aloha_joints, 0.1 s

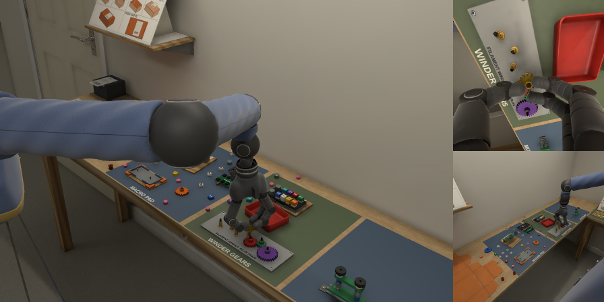R joints 106 49 -119 106 -73 -1 143, 747 -367 847, 6 -8 -99, 100 5 6, 6, tips 0 -16 158, 15 14 160, -15 10 159. Torso joints 647. Base. Camera 224 -1321 1699, 37 79 -49, 91 -42 1
[1.846, 0.856, -2.074, 1.857, -1.275, -0.011, 2.490, 0.04, 0.000, -0.016, 0.158, 0.015, 0.014, 0.160, -0.015, 0.010, 0.159, 0.647, 0.000, 0.000, 0.000]

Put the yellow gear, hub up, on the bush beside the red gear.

[1.837, 0.855, -2.074, 1.855, -1.269, -0.019, 2.489, 0.03, 0.000, -0.015, 0.158, 0.015, 0.012, 0.159, -0.015, 0.010, 0.159, 0.647, 0.000, 0.000, 0.000]
